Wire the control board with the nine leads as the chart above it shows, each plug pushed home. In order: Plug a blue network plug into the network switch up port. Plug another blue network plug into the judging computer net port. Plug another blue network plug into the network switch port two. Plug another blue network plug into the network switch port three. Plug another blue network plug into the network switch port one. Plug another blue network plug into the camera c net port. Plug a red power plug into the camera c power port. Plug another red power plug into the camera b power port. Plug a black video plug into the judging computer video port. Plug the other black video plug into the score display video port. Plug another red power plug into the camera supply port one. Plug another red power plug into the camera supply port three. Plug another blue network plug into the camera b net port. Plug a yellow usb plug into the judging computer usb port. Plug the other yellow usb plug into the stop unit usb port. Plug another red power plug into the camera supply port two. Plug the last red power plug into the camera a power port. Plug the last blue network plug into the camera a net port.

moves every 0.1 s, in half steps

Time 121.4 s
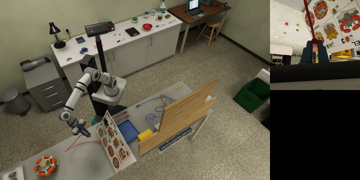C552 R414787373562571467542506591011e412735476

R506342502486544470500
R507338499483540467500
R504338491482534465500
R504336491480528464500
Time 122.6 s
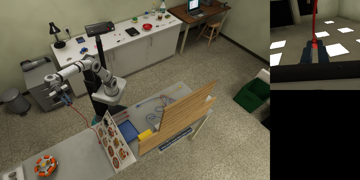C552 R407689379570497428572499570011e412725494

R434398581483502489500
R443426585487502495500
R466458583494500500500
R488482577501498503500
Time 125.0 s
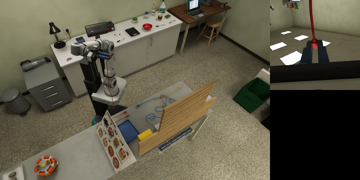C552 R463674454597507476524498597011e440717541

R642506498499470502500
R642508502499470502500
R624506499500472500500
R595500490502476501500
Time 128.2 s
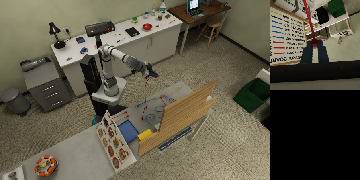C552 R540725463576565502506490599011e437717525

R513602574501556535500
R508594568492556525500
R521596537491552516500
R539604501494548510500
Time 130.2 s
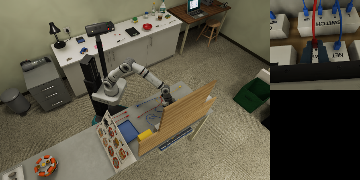C552 R580818436530582451585500553011e485735503

hold
hold
hold
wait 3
R503504493498500499500
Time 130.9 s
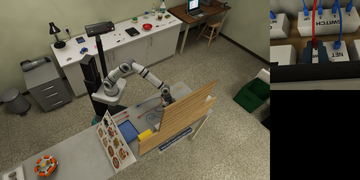C552 R580817436530582451585500553011e485735503

R508508486496500498500
R509510482
R509506484
R507502488
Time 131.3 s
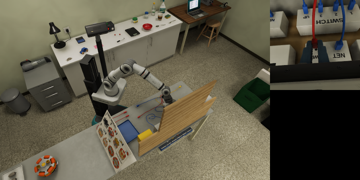C552 R582819433530581450585501553011e487736502

R506500490
R506500492
R504498491
R506498492
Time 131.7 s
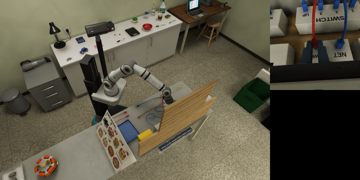C552 R583819431530581450585501553011e488738501

R506498492
R504500491
R505500489
hold
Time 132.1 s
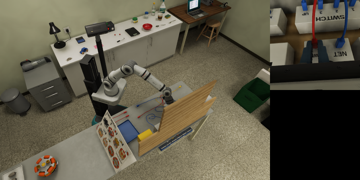C552 R583819431530581450585501553011e489738500

hold
R503500493
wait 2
R506500492
R507500488
R508500486
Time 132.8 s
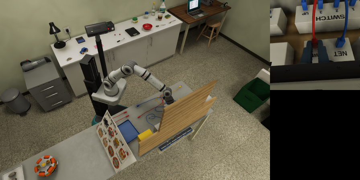C552 R584819430530581450585501552011e489739500

R509500484497500497500
R509500484
R507500488
hold
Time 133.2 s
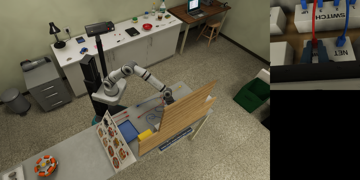C552 R584819429530581450585500552011e490739499

R506500490
R503500493
R501500498
R500500500
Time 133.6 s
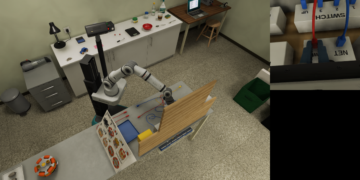C552 R584819429531581450585500552011e490739499

R497500501
hold
hold
hold
R500500500500500500514
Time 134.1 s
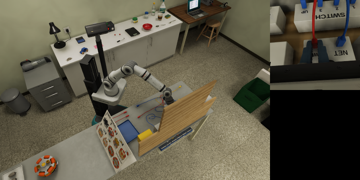C552 R584819429531580449585500553011e489739500

hold
hold
hold
R497498503
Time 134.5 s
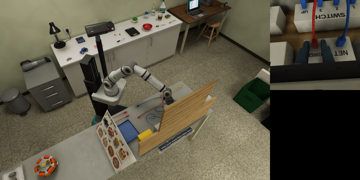C552 R584819429531580449585500553025e489739499

R488486519
R478474538501500503540
R465460568501500503540
R465458589503500503540
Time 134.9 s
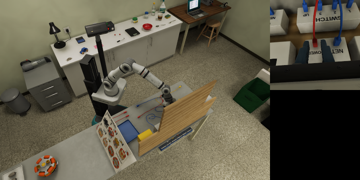C552 R580815437531581450585501553026e484734504

R491462605508498508540
R526470610515494515540
R548478615520492519540
R547480621522488520540
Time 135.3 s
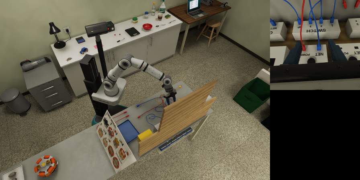C552 R583808459525587458583503555062e483731512

R539480625522486520540
R535480625523484518539
R530480627523482518500
R524478629525480517500
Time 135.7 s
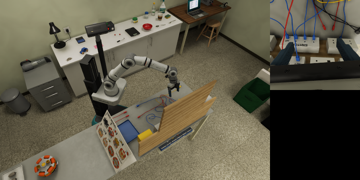C552 R590804484517595473576505564098e490734518

R517476626524478516500
R512476618522478515500
R506478600519480512500
R502484579518484509500
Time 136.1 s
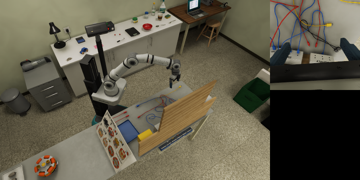C552 R592799508509599490566502575110e495737523

R500490543510490506500
R500496515
R501500503
hold
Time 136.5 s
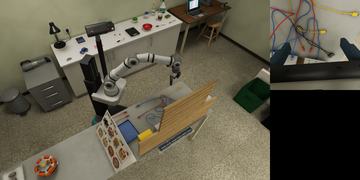C552 R592798513507600494562500578110e496738524

R502502496501500498460
R515520478498498495460
R532542455494498489460
R547566428490498483500
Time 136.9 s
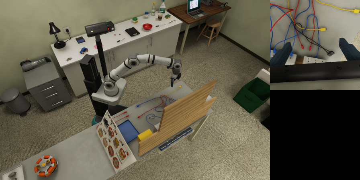C552 R596802509510599493561499579101e497739523

R554576412488496478460
R554582401485494474460
R551584398485492474460
R545584397482490475460
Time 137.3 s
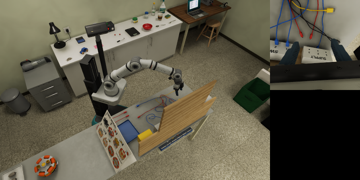C552 R606819490526595484558497581065e502744516

R541582396480490475460
R534586397480488475500
R529588399482488475500
R522592416485490479500
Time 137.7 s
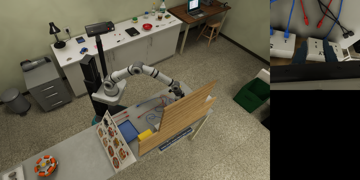C552 R614836470543587476551499586029e506750508

R516592440487492484500
R511578468
R506558485
R503532497499500497500
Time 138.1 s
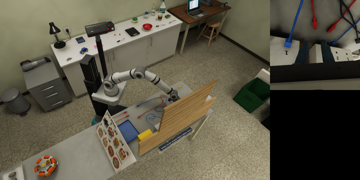C552 R617852461550582473548500588025e511758503

hold
R500500500
hold
R500504500
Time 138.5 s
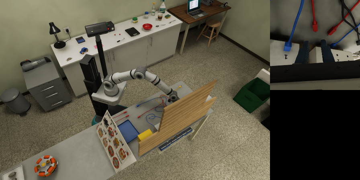C552 R617854461550582473548500588025e511759503

R502530501
R503556503
R506566502
R504550500
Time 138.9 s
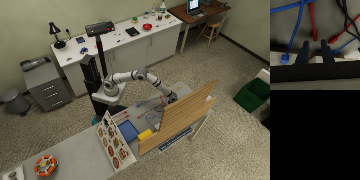C552 R617861461550582473548500588025e514763502

R503528499
R501514498
hold
hold
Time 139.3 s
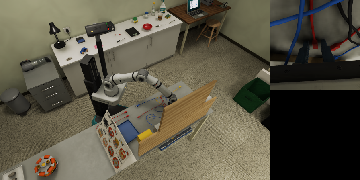C552 R618867461550582473548500588025e516766501

R500498500500500500475
hold
hold
R500500500
hold
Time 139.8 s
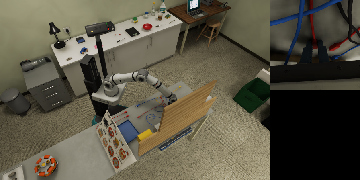C552 R618867461550582473548500588011e516766501

hold
hold
hold
R500470500
R499436497502504501500
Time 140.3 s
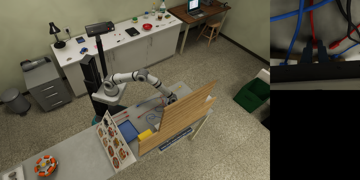C552 R618864461550582473548500588011e515765501

R496396494501516503500
R489382491502530505500
R484372487503540503500
R477372482501546503500
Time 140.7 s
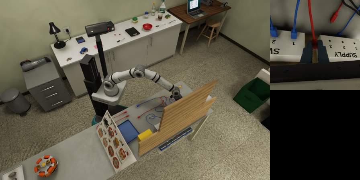C552 R615840459542584464566499575011e510756505

R474380479497546501500
R473394482496542498500
R478418486496532498500
R482442491496522498500
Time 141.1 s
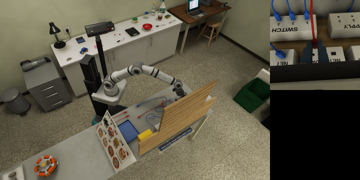C552 R610820456531582453583500556011e505750508

R492470494498512499500
hold
R498498499500502500500
hold
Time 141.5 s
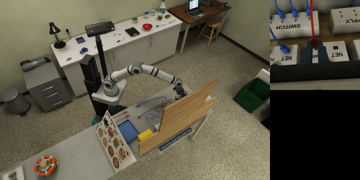C552 R610817455530582451585500552011e505749509

hold
R503506493498500499500
R508510486
R509510482
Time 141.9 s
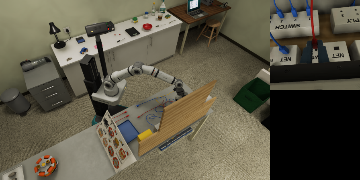C552 R611819453530582450585500552011e506750508

R509506484
R507502488
R506500490
R506498490
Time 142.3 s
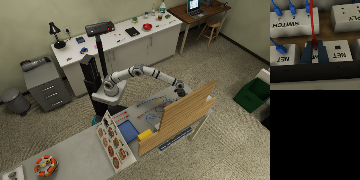C552 R612819451530582450585500552011e507752506

R506498492
R505500493
R504500491
R505500489
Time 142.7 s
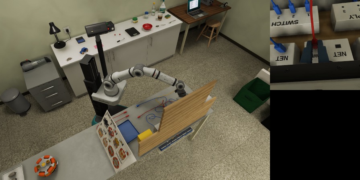C552 R613819450530582451585500552011e508754506

R507500488
hold
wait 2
R504500491
R507500488
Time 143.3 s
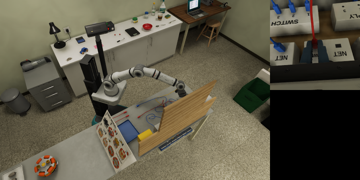C552 R613819449529582451585500552011e509755505

R508500486
R509500484
R509502484
R508500486
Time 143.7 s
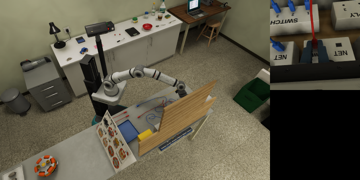C552 R614819448529582451585500552011e509756505

hold
R506500490
R503500493
R501500498
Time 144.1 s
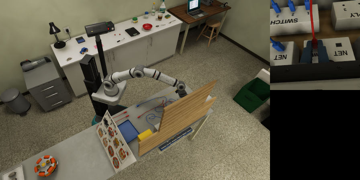C552 R614819448529582451585501552011e509756505

R500500500
R497500501
hold
hold
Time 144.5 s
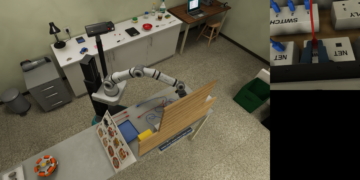C552 R614819448530581450585500552011e509755505

hold
R500500500500500500514
hold
hold
hold
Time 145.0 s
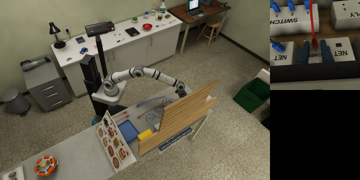C552 R614819448530581450585500552025e509755505

R497496503
R489488517
R478476537500500500505
R468464562499498502500
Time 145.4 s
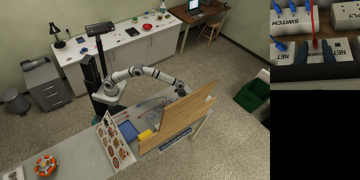C552 R612817451530581450585500552030e506751507

R467460584502492505500
R499470597505470513500
R540484601511448520500
R570502598513432521500
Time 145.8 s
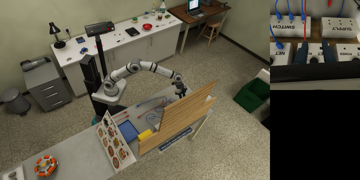C552 R610811467532584456577503564030e503746514

R577510597515424517500
R572514593512424512500
R569518585510426506500
R559518572507436499500
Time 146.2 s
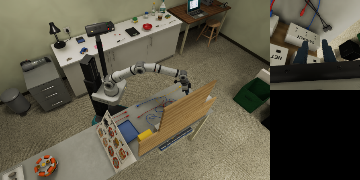C552 R626813489538591485530503595030e512756514

R545514558506448496500
R525506534503470497500
R510504513503488499500
hold
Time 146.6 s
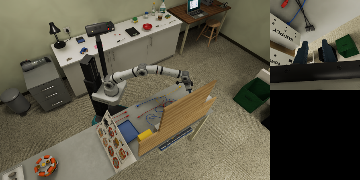C552 R632816497542591497506500600030e516761514

hold
hold
R499500497
B500500501
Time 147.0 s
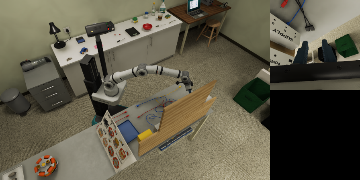C552 R632815496542591498506500600030e516761514

R500498496 B500500503
R500500496 B500500505
R500500496 B500500507
R498500495500502500500 B500500510
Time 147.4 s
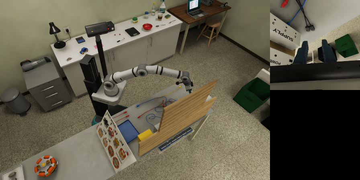C552 R632816496542591498506500600030e516761514

R498498495 B500500512
R497498492 B500501514
R497498488500502500500 B500501515
R495498481 B500502516
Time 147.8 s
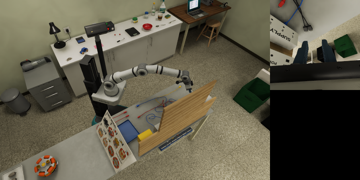C552 R632815499542591498505500600030e516761515

R495498476500504500500 B500502517
R494500473500504500500 B500503519
R495502473500504500500 B500503520
R494500471500504500500 B501504521
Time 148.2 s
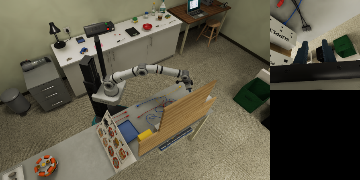C552 R632816500542591499504500600030e516761515

R494498466500506500500 B500504522
R495500460500506500500 B500505522
R492498458500506500500 B500505524
R493498458498506499500 B500506526
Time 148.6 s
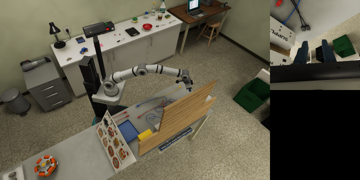C552 R633815501542591499504500600030e516761516

R494502456498506499500 B500507527
R491500454500506500500 B500507528
R491498451500508500500 B501508528
R490500446500508500500 B501509529
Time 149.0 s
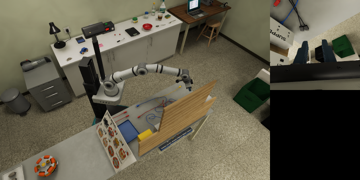C552 R633815503542591499503500600030e516761517

R491500445500508500500 B501510529
R489500439500508500500 B500511530
R489500440500510500500 B500512530
R490502437500510500500 B500513532
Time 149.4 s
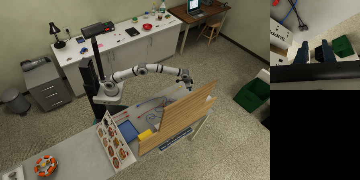C552 R633815504542591499502500600030e516760517

R489498439500508500500 B500513532
R490500436500508500500 B499514532
R488500433500510500500 B499515533
R488498432500510500500 B499516534
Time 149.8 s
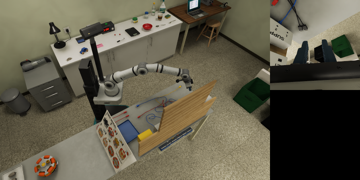C552 R633815504543590499502500600030e516760517

R489500434499510502500 B499517535
R489500433500510500500 B499518536
R490500433500510500500 B499519535
R488500427500510500500 B499520535
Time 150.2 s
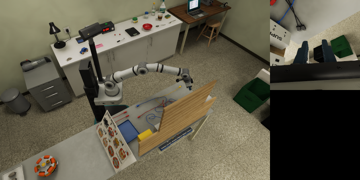C552 R634815506542591500501500600030e517760518

R487500424500512500500 B499521535
R487500425500512500500 B499522533
R486500416500512500500 B499523532
R486500420499510499500 B498524532
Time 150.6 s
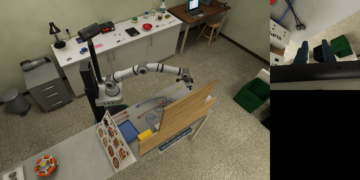C552 R634815506542591500501499600030e517759518

R487502423499510501500 B498525532
R484498424498512501500 B497526534
R489498434500510500500 B498527533
R486502429500510500500 B498528534
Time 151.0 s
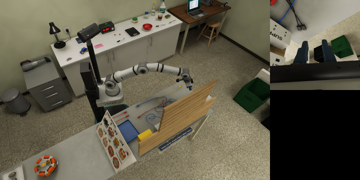C552 R634815507542591500500499600030e517759518

R486500430500510500500 B498529533
R489500424500512500500 B498530528
R487498416500512500500 B497531529
R486498422500510500500 B497532529
